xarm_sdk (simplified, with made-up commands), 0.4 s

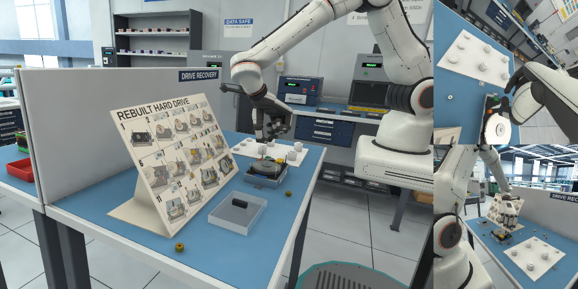R 470 184 94, -13 2 -99, -33 -94 2, 0, tips 24 51 155, 26 83 156, 9 61 101, -14 57 91, -30 56 81. Base. Camera 218 1053 369, 45 -84 -31, -88 -48 4
arm.set_servo_cartesian([469.7, 184.2, 93.8, 178.7, 7.4, -19.3])
arm.set_gripper_position(0)
arm.move_thumb(24.3, 50.8, 154.8)
arm.move_index(26.2, 83.3, 156.2)
arm.move_middle(9.3, 60.7, 100.7)
arm.move_ring(-13.9, 57.3, 90.7)
arm.move_little(-30.3, 55.7, 81.2)
base.move(0.0, 0.0, 0.0)

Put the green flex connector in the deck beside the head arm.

arm.set_servo_cartesian([469.7, 181.4, 89.4, 176.8, 23.4, -48.7])
arm.set_gripper_position(54)
arm.move_thumb(24.3, 45.2, 155.1)
arm.move_index(24.9, 88.5, 156.9)
arm.move_middle(8.8, 61.3, 105.2)
arm.move_ring(-14.0, 57.1, 93.2)
arm.move_little(-29.5, 55.2, 83.4)
